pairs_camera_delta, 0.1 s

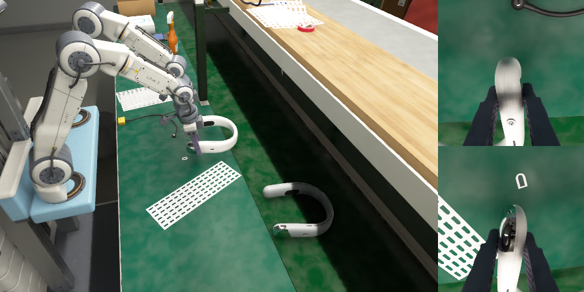R -72 7 1078, 18 70 69, -5 -70 71, 27. L -91 -88 1189, 22 74 63, -24 -59 77, 27. Camera 766, 0 -76 -65

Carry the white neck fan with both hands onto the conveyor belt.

R: position x=+65 y=-17 z=+20 rotation rx=+0.5 ry=-2.3 rz=-1.9 grip=-27 | L: position x=+57 y=-17 z=+18 rotation rx=-0.5 ry=-2.0 rz=-2.3 grip=-27
